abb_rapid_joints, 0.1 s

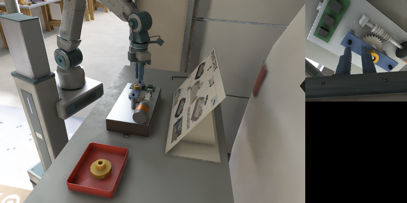R joints 85 15 -12 98 4 67 114, 39 -468 158, -1 0 -100, -52 -85 0, 17. Torso joints 432. Base. Camera -649 -911 573, 73 40 -55, 50 -86 5
MoveAbsJ [84.6,14.8,-11.8,98.3,3.6,67.3,114.2], vmax, fine, tool0;
g_MoveTo 17.0;
Set_torso [431.9];
Set_base [0.0,0.0,0.0];

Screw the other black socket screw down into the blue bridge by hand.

MoveAbsJ [89.0,15.4,-7.8,97.3,2.3,67.7,88.4], vmax, fine, tool0;
Set_base [0.0,-0.1,0.0];
